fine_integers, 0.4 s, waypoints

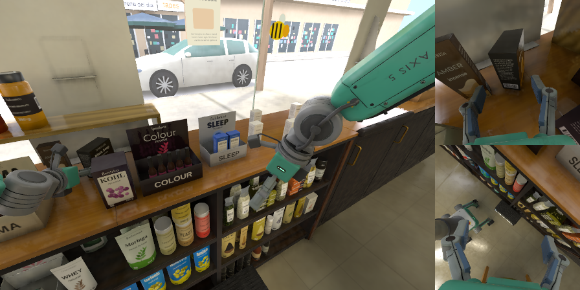R 425 -236 113, 26 22 -94, 64 -77 0, 116. L 714 264 69, 90 -10 -42, -11 -99 1, 81. Base. Camera 131 -25 441, 83 -25 -50, -29 -96 0
42493,-23596,11307,-28039,-10209,-4917,11600,71367,26402,6902,25924,-1352,16545,8144,0,0,0

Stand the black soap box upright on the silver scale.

42469,-23624,11309,-28035,-10211,-4920,11600,74612,25000,5114,25996,-806,16647,8143,-3,15,-2
